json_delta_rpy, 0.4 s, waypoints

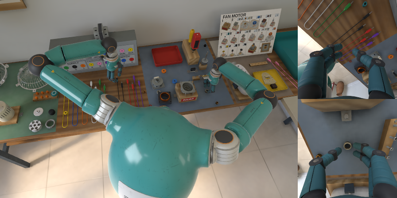R 540 -164 41, 1 1 -100, 87 50 2, 28, tips 0 -23 146, 12 22 147, -12 22 147. L 316 347 203, -1 -1 -100, 98 -19 -1, 24, tips 0 21 145, 12 -20 146, -12 -20 147. Base. Camera -253 -65 1068, 49 19 -85, 35 -94 -1

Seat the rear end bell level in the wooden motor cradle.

{"right": {"position": {"x": 0.2, "y": -0.1, "z": -19.9}, "rotation": {"roll": 0.3, "pitch": -0.4, "yaw": 0.0}, "grip": 0.20, "thumb": {"thumb_x": 0.0, "thumb_y": 1.0, "thumb_z": 0.0}, "index": {"index_x": 0.0, "index_y": -1.0, "index_z": 0.0}, "middle": {"middle_x": 0.0, "middle_y": -1.0, "middle_z": 0.0}}, "left": {"position": {"x": 0.0, "y": 0.0, "z": -0.1}, "thumb": {"thumb_x": 0.0, "thumb_y": -0.1, "thumb_z": 0.1}, "index": {"index_x": 0.0, "index_y": 0.1, "index_z": 0.0}, "middle": {"middle_x": 0.0, "middle_y": 0.1, "middle_z": 0.1}}, "base": {"forward": 0.0, "left": -0.2, "turn_left": 0.0}}
